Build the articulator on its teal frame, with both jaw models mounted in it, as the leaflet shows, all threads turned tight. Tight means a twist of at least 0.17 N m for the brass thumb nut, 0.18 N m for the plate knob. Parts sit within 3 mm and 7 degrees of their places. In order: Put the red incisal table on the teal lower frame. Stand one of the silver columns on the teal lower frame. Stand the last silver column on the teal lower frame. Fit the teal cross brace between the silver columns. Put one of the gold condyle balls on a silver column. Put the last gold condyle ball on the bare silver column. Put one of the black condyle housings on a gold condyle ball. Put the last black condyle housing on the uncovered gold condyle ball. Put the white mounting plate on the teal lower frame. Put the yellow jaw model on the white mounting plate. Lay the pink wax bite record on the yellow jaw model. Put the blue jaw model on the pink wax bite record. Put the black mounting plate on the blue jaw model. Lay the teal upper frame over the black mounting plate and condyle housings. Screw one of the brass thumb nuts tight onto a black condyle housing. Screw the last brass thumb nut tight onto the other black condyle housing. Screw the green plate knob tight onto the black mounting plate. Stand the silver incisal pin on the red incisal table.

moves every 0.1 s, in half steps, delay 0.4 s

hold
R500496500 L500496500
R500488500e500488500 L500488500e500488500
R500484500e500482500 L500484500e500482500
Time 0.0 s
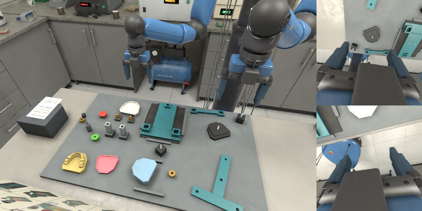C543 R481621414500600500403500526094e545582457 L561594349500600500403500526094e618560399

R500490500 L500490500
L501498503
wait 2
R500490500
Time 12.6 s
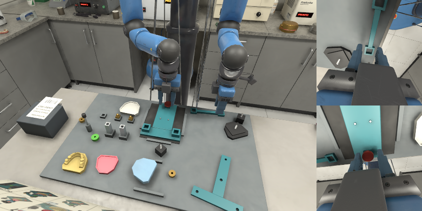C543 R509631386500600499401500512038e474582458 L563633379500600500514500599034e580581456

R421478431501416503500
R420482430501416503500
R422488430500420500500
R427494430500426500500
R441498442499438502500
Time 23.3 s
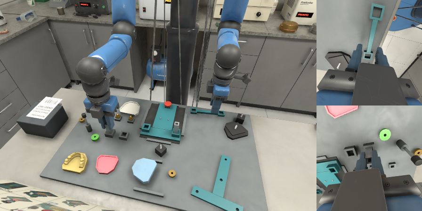C543 R457629353501600500402501522015e467576432 L557633380500600500514500599034e581581456

R518486501
R528488504
R540488506
R563488510
R587490512
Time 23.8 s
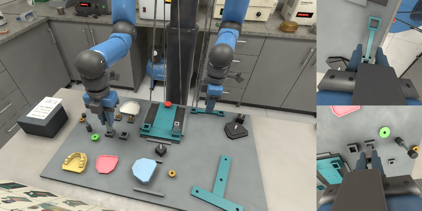C543 R458624353501600500402501522015e467576432 L553633381500600500513500599034e582581455

R603494511 L500500500
R604500510500500500500
R580504508
R548506504500500500500
R521504500
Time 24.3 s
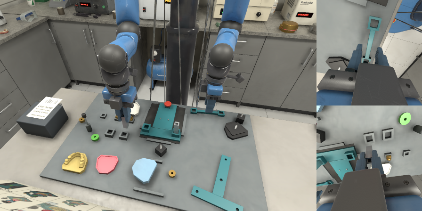C543 R475621355500600500402500522015e472577434 L553633381500600500513500599034e582581455

R504500500
hold
hold
R500502500
R500504500501500498500
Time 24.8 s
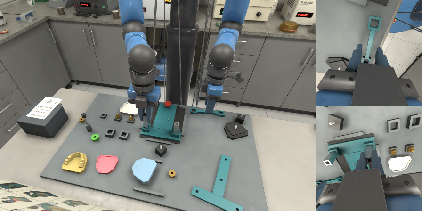C543 R491622357500600500402500522015e477577434 L553633381500600500513500599034e582581455

R500506500
R498508499
R497516501
R499524502
R499518502
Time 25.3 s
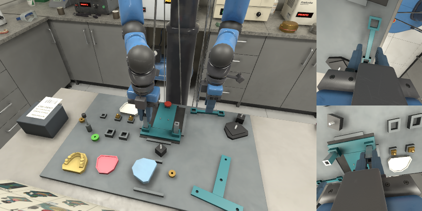C543 R491623357501600500402500522015e477577434 L553633381500600500513500599034e582581455

R499508502
hold
hold
R498502499502500501511 L500512500
L499524502
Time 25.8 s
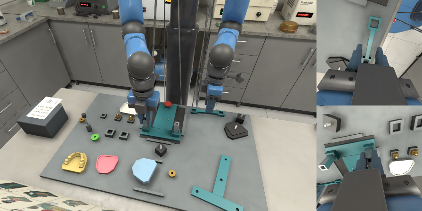C543 R491627357501600500402501522015e476577435 L553633381500600500513500599034e582581455

L499528502
L500526500502500501466
L500518500
L498508499
hold
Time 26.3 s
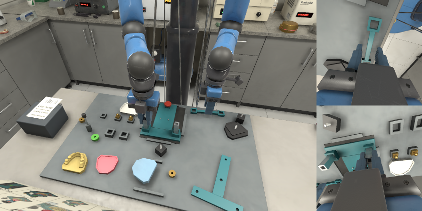C543 R490627357501600501402501522015e476577435 L553636381500600500513500599034e582581455

hold
hold
hold
hold
hold
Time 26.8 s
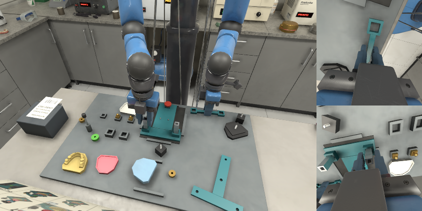C543 R490627357500600501402500522026e476577435 L553640381500600500513500599011e582581455

R499492502 L492486498
R501484503 L480472491500502500500
R502478501 L456462476
R497474501 L434456466500504500500
R488476505 L422454459500504500500
R475484512 L421456457500504500500
R467490518 L422458455499504502500
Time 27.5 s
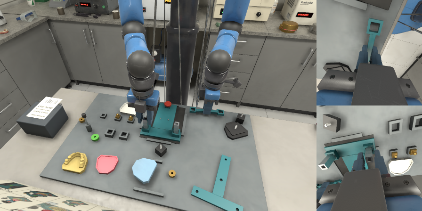C543 R490626357500600501402500522026e476577435 L551637380500600500514500599011e582581453

R459496525500500500506 L422462455499504502500
R442508534 L420470454500504500500
R426520544 L419478453500504500500
R418534546499500502500 L420488454499504502500
R420542542 L427496458499504502500
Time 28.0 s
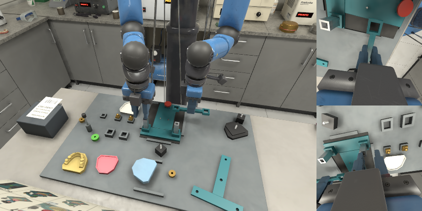C543 R486620359500600501402500522026e475578437 L530625369500600500518500598011e573582435

R439534532 L446502470
R462518520 L467504482
R484506509 L486502492
hold
hold
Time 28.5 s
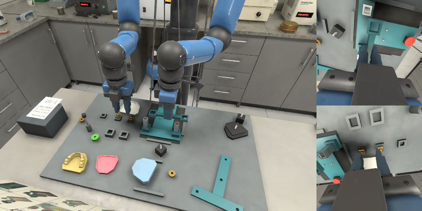C543 R466627370500600500402500522032e471581449 L509620356500600500521500598011e558577417

hold
hold
L501502503487500502500
L500504504477500505500
L502504505477500505500
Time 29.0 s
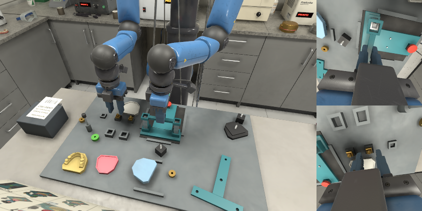C543 R461630373500600500402500522032e470581452 L504621354500600500522501598011e555575415

L501504503479500505500
L499504497
L498502495
L498502495511500497500
L500504500521500495500
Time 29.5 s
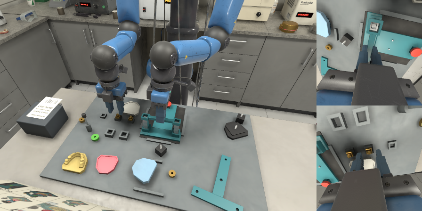C543 R461630373500600500402500522032e470581451 L504622354497599487521514597011e559578421

L501502503515500497500
hold
hold
hold
L500500500
